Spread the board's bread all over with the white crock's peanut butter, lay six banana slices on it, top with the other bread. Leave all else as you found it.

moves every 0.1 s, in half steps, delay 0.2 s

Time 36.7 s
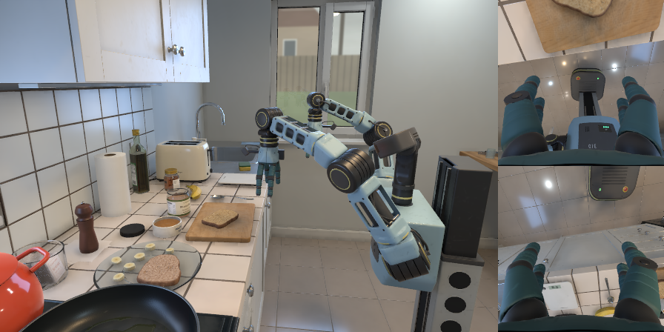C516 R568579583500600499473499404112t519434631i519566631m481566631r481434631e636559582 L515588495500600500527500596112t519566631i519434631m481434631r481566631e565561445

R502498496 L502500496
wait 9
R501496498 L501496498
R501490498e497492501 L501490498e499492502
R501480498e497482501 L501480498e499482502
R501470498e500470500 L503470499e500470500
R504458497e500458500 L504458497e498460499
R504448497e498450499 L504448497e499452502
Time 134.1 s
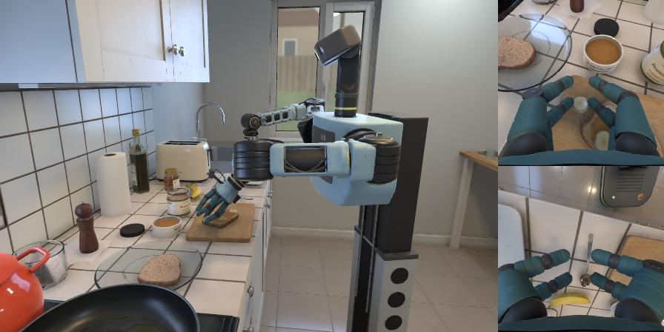C516 R500600577500600500510500401024t519480609i519520609m481520609r481480609e572535604 L464609489429569484478500598021t519519631i519482632m481481631r481519631e502549422

L564512580506504476500
L540526548
L518530521502502492500
L507522504
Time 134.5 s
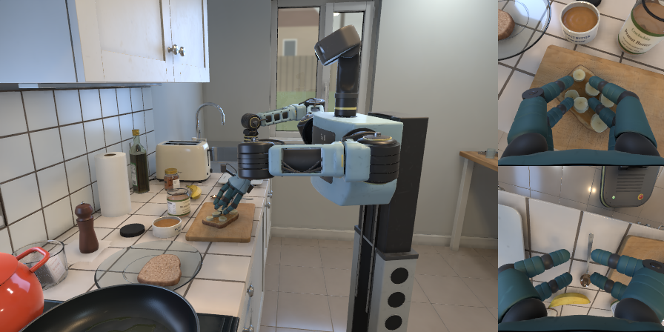C516 R500600578500600500510500401024t519480609i519520609m481520609r481480609e572536604 L476610505440579487479500598021t519519631i519482632m481481631r481519631e504552436

hold
hold
hold
hold
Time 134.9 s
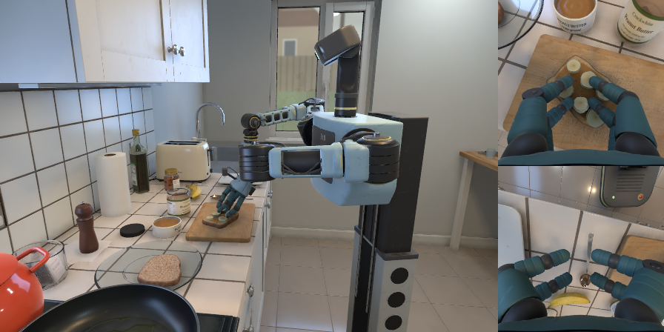C516 R500600577500600500510500401024t519480609i519520609m481520609r481480609e572536604 L477613506441580488480500598021t519519631i519482632m481481631r481519631e505554438

Lt500512500i500488500m500490500r500510500
Lt500517500i500483500m500482500r500519500
Li500484499m500480499r500520499
Lm500489500r500511500
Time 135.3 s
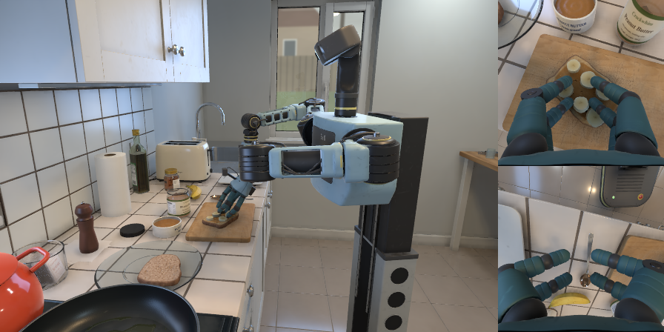C516 R500600577500600500510500401024t519480609i519520609m481520609r481480609e572536604 L477613507441580488480500598031t519524631i519477632m481478631r481522631e505554438

Lm500496500r500503500
hold
L503488499
L502470496501498498500
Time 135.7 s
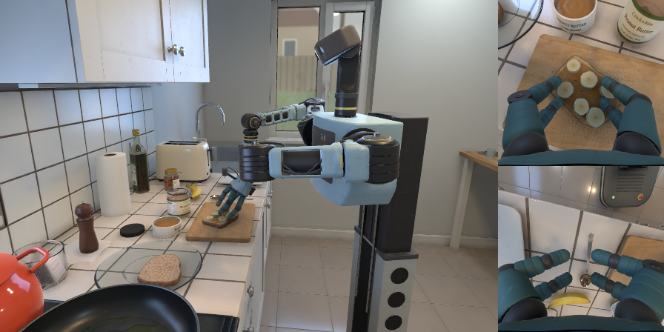C516 R500600577500600500510500401024t519480609i519520609m481520609r481480609e572536604 L477613506441580488480500598055t519535631i519465631m481464631r481536631e505554438

L493462476502486492500
L476468442503468481500
L461482407504452475500
L449494382506442472500e488488433
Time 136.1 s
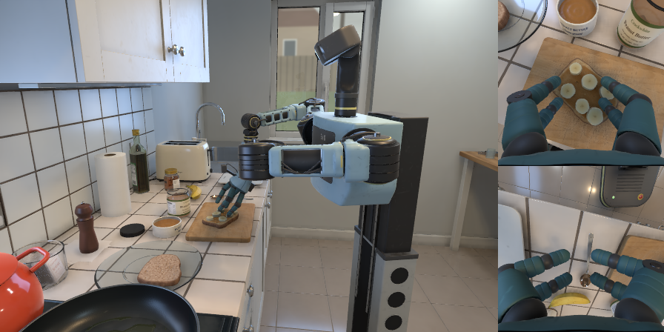C516 R500600577500600500510500401024t519480609i519520609m481520609r481480609e572536604 L476609505444581486476500597055t519535631i519464631m481464631r481536631e504553437

L446500372511436472500e489486426
L444500371511434474500e494488422
L448500372513432475500e498498422
L449502375514432478500
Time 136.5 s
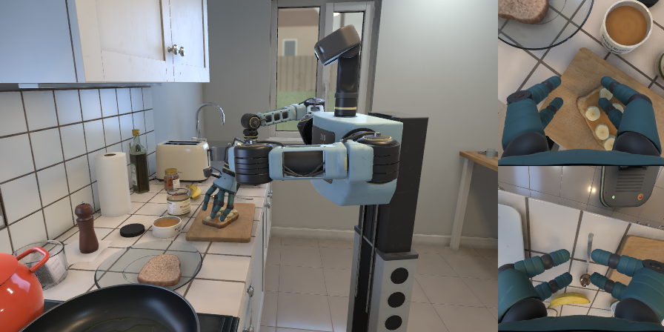C516 R500600577500600500510500401024t519480609i519520609m481520609r481480609e572535604 L469609487463590475448502585055t519535631i519464631m481464631r481536631e502552427

L451504379516432479500
L452506382517432482500
L454506387519432485500
L456506391518432487500
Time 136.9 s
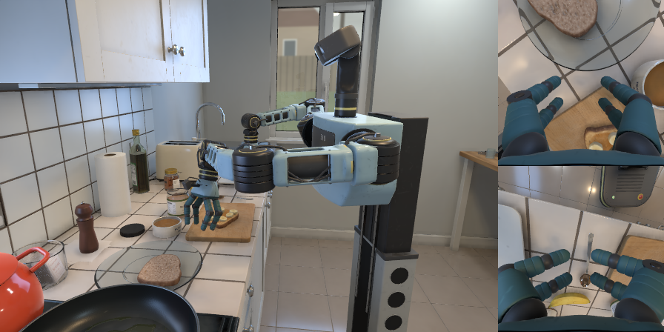C516 R500600577500600500510500401024t519480609i519520609m481520609r481480609e572536604 L460609467485595473420504560055t519535631i519464631m481464631r481536631e502552415

L458506396519432490500
L461506402520432492500
L465508409522432493500
L470508416521432495500
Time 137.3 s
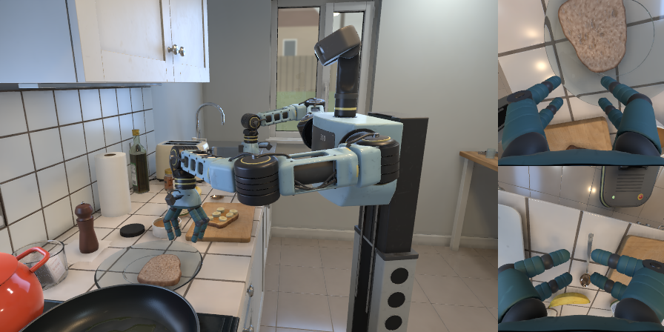C516 R500600577500600500510500401024t519480609i519520609m481520609r481480609e572536604 L453610450501598481404507527055t519535631i519464631m481464631r481536631e504554405

L475508428520432497500
L479508441518432500500
L488508459515442501500
L494504477
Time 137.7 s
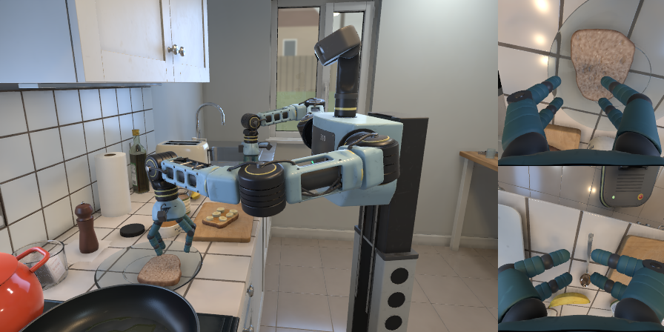C516 R500600577500600500510500401024t519480609i519520609m481520609r481480609e572536604 L448612438509599495401508490055t519535631i519464631m481464631r481536631e506557398

L499502488506482501500
hold
hold
hold
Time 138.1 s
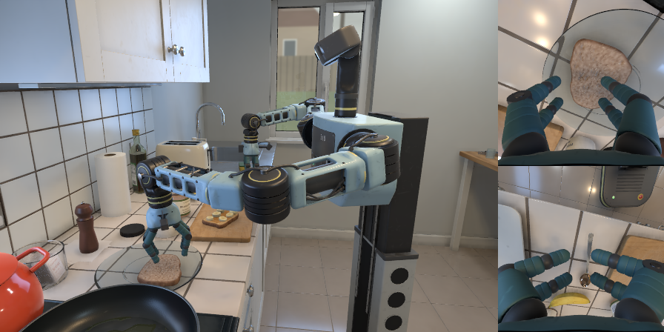C516 R500600577500600500510500401024t519480609i519520609m481520609r481480609e572536604 L447613434509600503405509470055t519535631i519464631m481464631r481536631e508559394

L502518496500506500500e498498504
L503538495500510500500
L503546495
L504542497499506502500
L513526505
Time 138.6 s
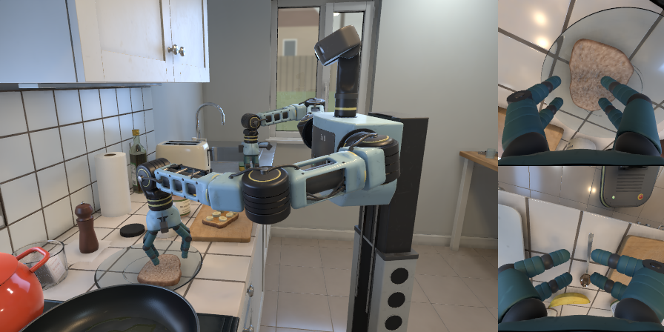C516 R500600577500600500510500401024t519480609i519520609m481520609r481480609e572536604 L447615434509600503404509472055t519535631i519464631m481464631r481536631e508559394

L525512513
L535504519500500500500
L541502522
L541502522501498498500
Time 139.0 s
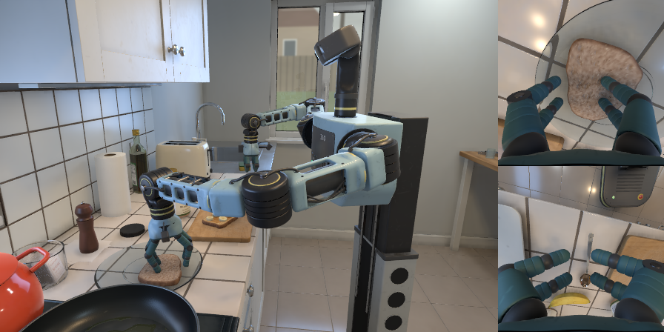C516 R500600577500600500510500401024t519480609i519520609m481520609r481480609e572536604 L448620435508600502404508474055t519536631i519464631m481464631r481536631e509561393

L541500522
L540500523
L540500523
L540500523
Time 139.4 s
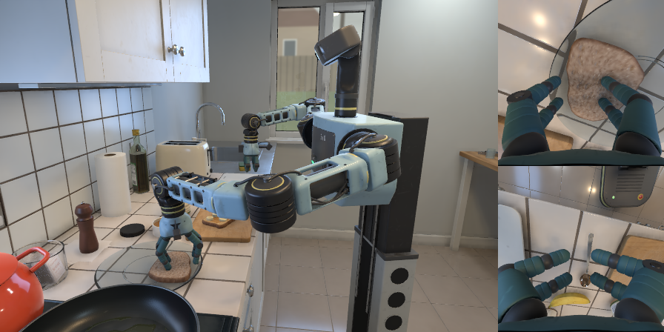C516 R500600577500600500510500401024t519480609i519520609m481520609r481480609e572536604 L454621438508600502404508474055t519536631i519464631m481464631r481536631e510562391

L541500522500498500500
L541500522
L541498522t500499500r500499500
L539498521
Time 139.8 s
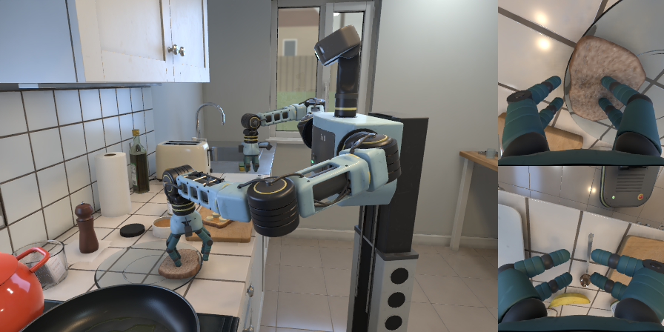C516 R500600577500600500510500401024t519480609i519520609m481520609r481480609e572536604 L460621442508600502404508473056t519536631i519464631m481464631r481536631e512563389

L537496520
L534496521
L533496520
L525498513
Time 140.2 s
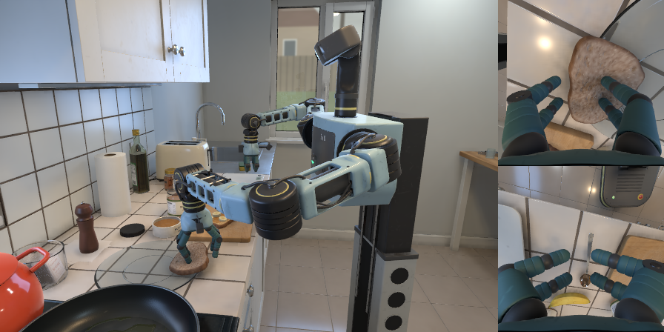C516 R500600577500600500510500401024t519480609i519520609m481520609r481480609e572536604 L466620446508600502404508473055t519536631i519464631m481464631r481536631e512564387

hold
L508500502t500499499
hold
hold
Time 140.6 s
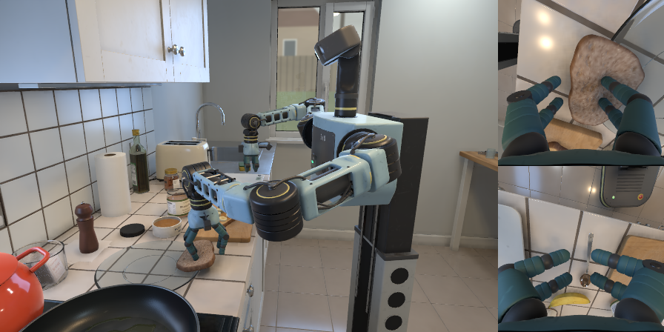C516 R500600577500600500510500401024t519480609i519520609m481520609r481480609e572536604 L470620449508600502404508473056t519536631i519464631m481464631r481536631e513564387

Lr500498500
hold
L505502498497500510500t500499501
L505506498496500520500
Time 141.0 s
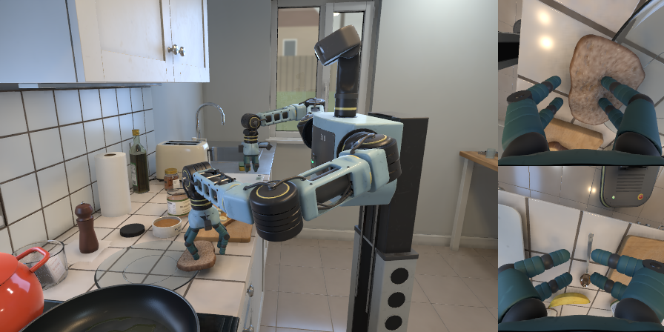C516 R500600577500600500510500401024t519480609i519520609m481520609r481480609e572536604 L470620449508600502404508473055t519536630i519464631m481464631r481536631e513564387

L507510499493500530500
L507512499490500536500e508494484
L507512499489500537500
L507510499490500536500
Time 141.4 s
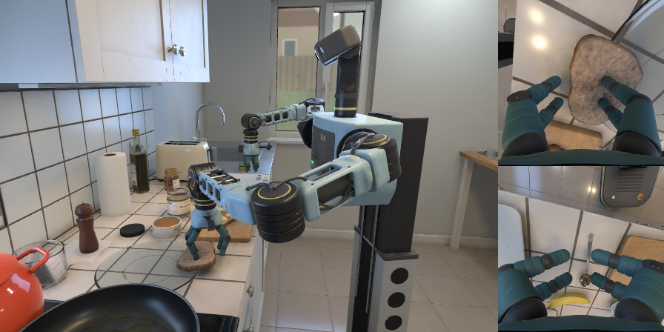C516 R500600577500600500510500401024t519480609i519520609m481520609r481480609e572536604 L470621449500600500404500473055t519535631i519464631m481464631r481536631e514564385

L504508500493500526500
hold
hold
L503500499
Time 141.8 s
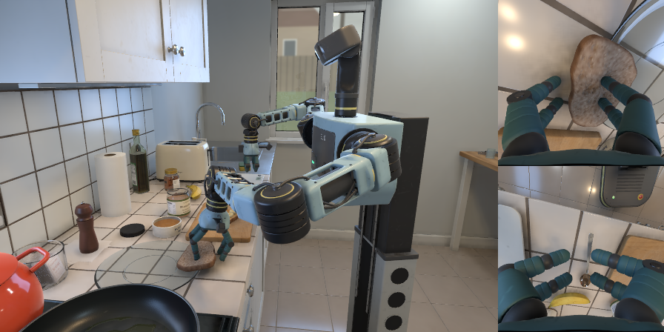C516 R500600577500600500510500401024t519480609i519520609m481520609r481480609e572535604 L470622449480598494406479473055t519535631i519464631m481464631r481535631e515564383

hold
hold
L499500497500500504500t500489500i500511500m500511500r500489500
L497500496497500510500t500488500i500512500m500512500r500488500
L496500495497500514500t500488500i500512500m500512500r500488500
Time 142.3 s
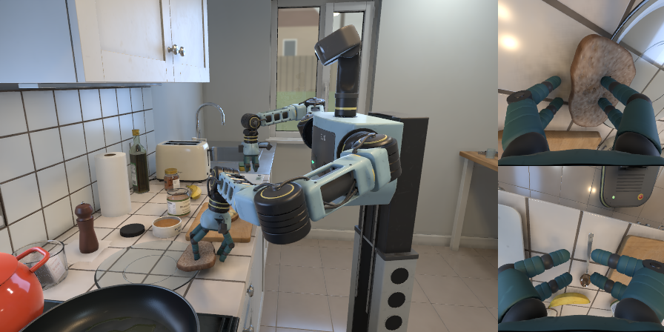C516 R500600577500600500510500401024t519480609i519520609m481520609r481480609e572535604 L470623449478597494406477473055t519535631i519464631m481464631r481535631e515564383

L496500498497500514500t500488500i500512500m500512500r500487500
L496502498497500514500t500496499i500503499m500504499r500495499
L497502496496500516500t500495498i500504499m500504499r500494498
L496502495496500516500t500495498i500504499m500504499r500494498
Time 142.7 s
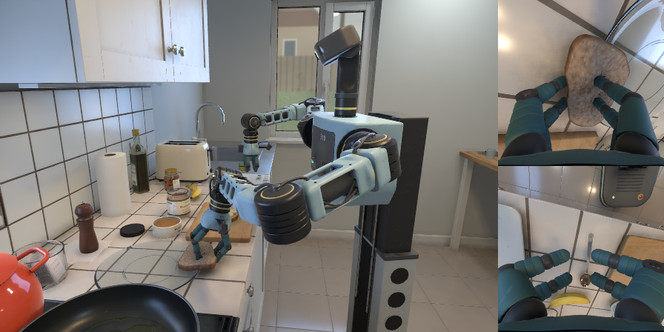C516 R500600577500600500510500401024t519480609i519520609m481520609r481480609e572535604 L469622448472596492408471474032t519525632i519476631m481476631r481526632e515564383

L496500495496500516500
L495500497494500515500
L495500497494500515500i500502500
L493500496496500516500
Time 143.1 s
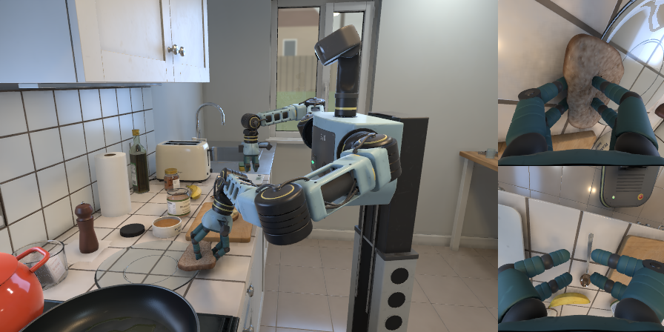C516 R500600577500600500510500401024t519480609i519520609m481520609r481480609e572535604 L468623448464593490411462475025t519521631i519480630m481479631r481522631e516564383

L495498497496500516500
L497496496496500520500
L502492496493500526500
L505488498490500531500
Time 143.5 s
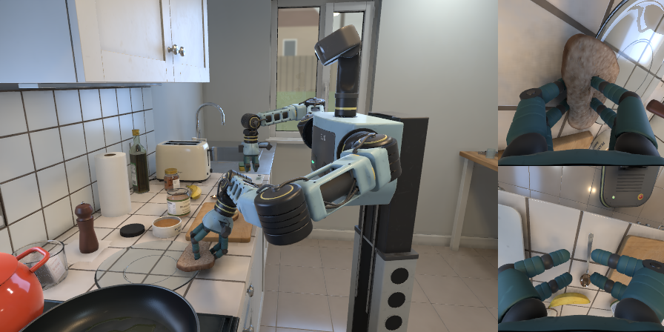C516 R500600577500600500510500401024t519480609i519520609m481520609r481480609e572535604 L466623448456589488414454476022t519519630i519481630m481480631r481520630e515564383

L507486499491500534500
L506484501491500534500
L506486501492500532500m500502500r500498500
L504490500t500499500i500501500
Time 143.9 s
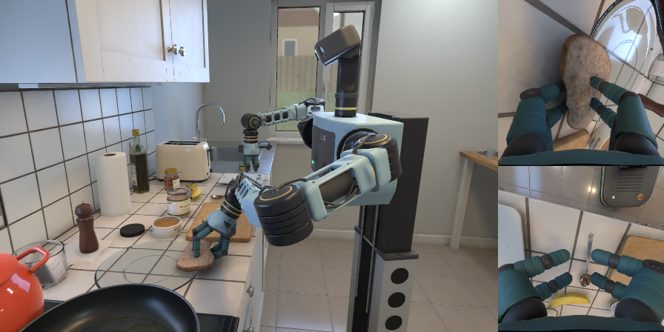C516 R500600577500600500510500401024t519480609i519520609m481520609r481480609e572535604 L466621448443581484422441478021t519519630i519481630m481481631r481520630e515565383

L503494499496500512500
Lt500501500
Lt500500501i500502500m500502500r500498500
Li500501500r500499500
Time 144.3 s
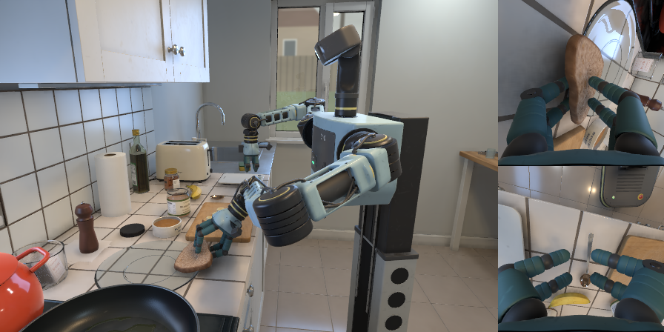C516 R500600577500600500510500401024t519480609i519520609m481520609r481480609e572535604 L466619448433571481431430480020t519518630i519482630m481482631r481518630e515565384

L504500497t500499500i500502500m500502500r500498500
Li500499500m500500501r500501500
Lt500498500i500502500m500502500r500498500
L502498496501500503500t500496501i500503501m500504501r500497501
L501498498500500504500m500504500
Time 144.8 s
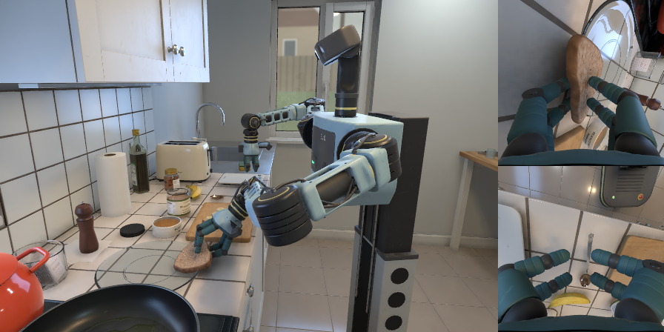C516 R500600577500600500510500401024t519480609i519520609m481520609r481480609e572535604 L466619448432571481432430481018t519518631i519483630m481484631r481517630e515565384

L501496498499500506500t500496500i500503500r500496500
L501496498499500506500t500497499i500504499m500505499r500496499
L503496499499500506500t500497499i500504499r500496499
L501494498497500505500i500504499m500505499
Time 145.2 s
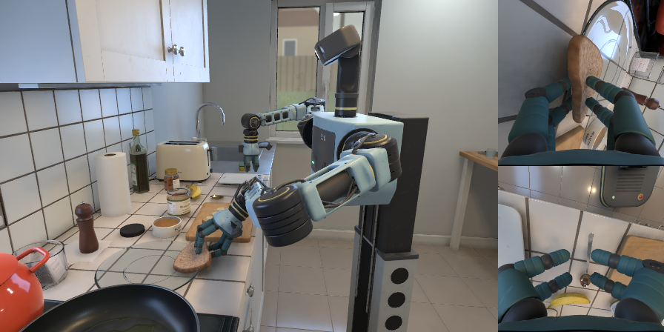C516 R500600577500600500510500401024t519480609i519520609m481520609r481480609e572535604 L466619448431570481433428481012t519514631i519486631m481487631r481515631e515566384

L499486497
L496474495498500504500m500503499
L493466496
L493462496
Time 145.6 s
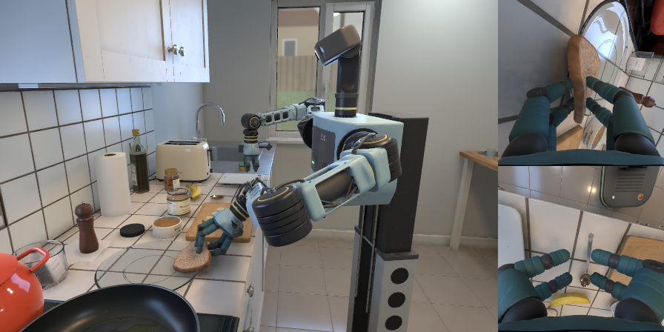C516 R500600577500600500510500401024t519480609i519520609m481520609r481480609e572535604 L466618448429568480435426482007t519512631i519488631m481490631r481512631e515566384

L493460496i500501500m500501500
L491458495501500498500r500499500
L488450493502500496500
L484444492502500492500
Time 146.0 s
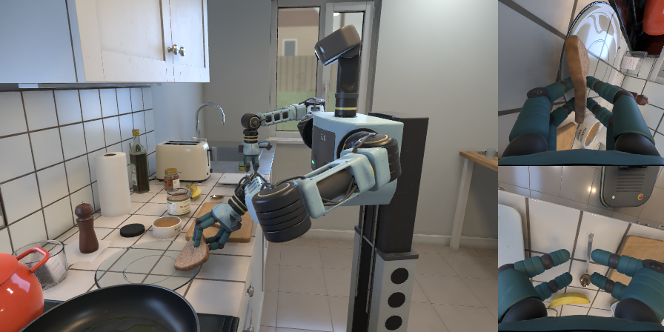C516 R500600577500600500510500401024t519480609i519520609m481520609r481480609e572535604 L465613447429567480435426482007t519512631i519489631m481490631r481512631e515563384

L481438492503500490500
L480436491503498490500
L480434491503498490500
L480436491503500490500e497462496
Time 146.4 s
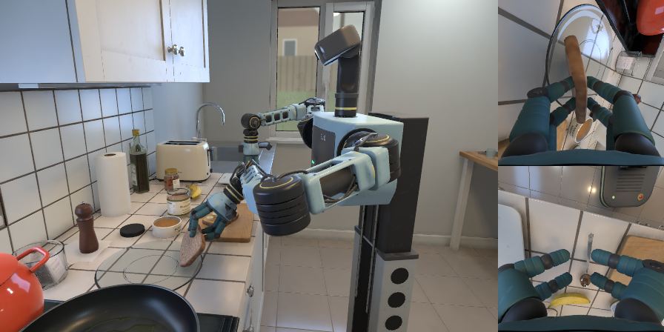C516 R500600577500600500510500401024t519480609i519520609m481520609r481480609e572535604 L462604446431570480433428481007t519512631i519489631m481490631r481513631e515559382

L485452494502500492500
L493472496
hold
hold
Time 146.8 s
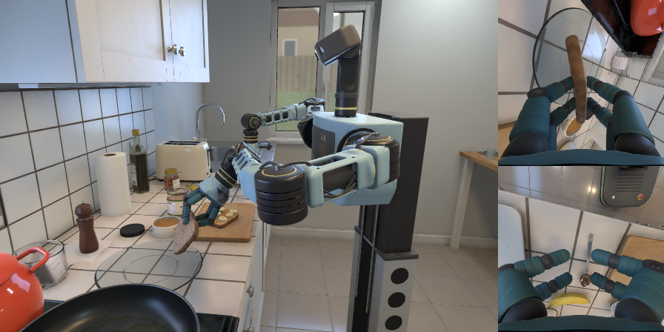C516 R500600577500600500510500401024t519480609i519520609m481520609r481480609e572535604 L459595445435574481429432480007t519512631i519489631m481490631r481513631e514554382

hold
hold
hold
hold
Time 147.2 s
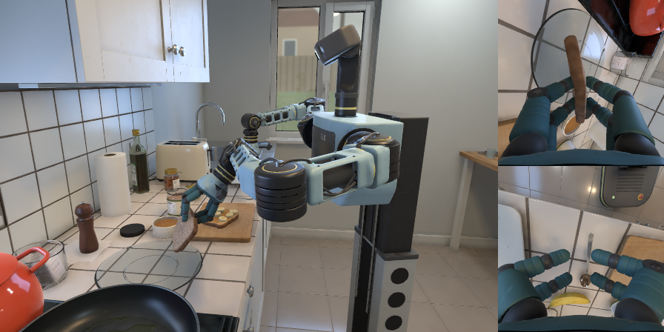C516 R500600577500600500510500401024t519480609i519520609m481520609r481480609e572535604 L458593445436574481429433480007t519512631i519489631m481490631r481513631e514553382

hold
hold
hold
hold
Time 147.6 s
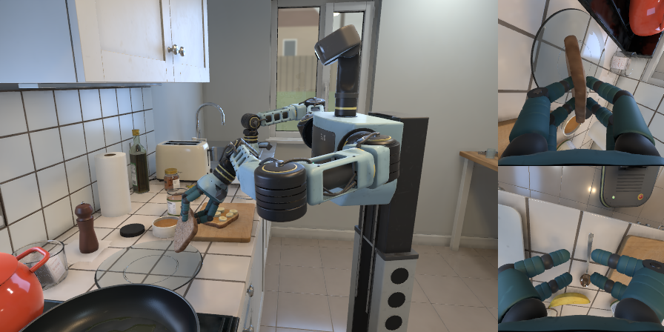C516 R500600577500600500510500401024t519480609i519520609m481520609r481480609e572535604 L458593445436574481429433480007t519512631i519489631m481490631r481513631e514553382

L508500527502514501500
L514500559500526500500
L520500590500534500500
L524502608500534500500
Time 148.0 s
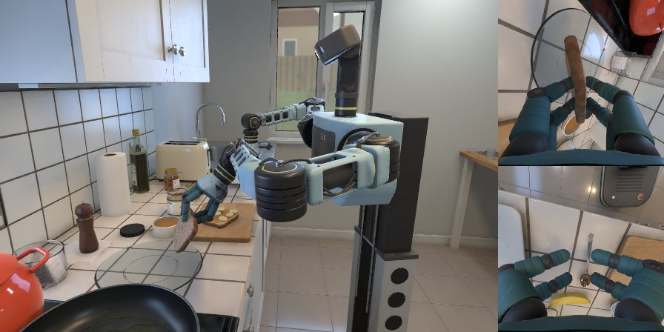C516 R500600577500600500510500401024t519480609i519520609m481520609r481480609e572535604 L458593446435574482428433480007t519512631i519489631m481490631r481513631e514553382

L525502615500532500500
L526502618502530501500
L525502620502528501500
L525502620502528501500
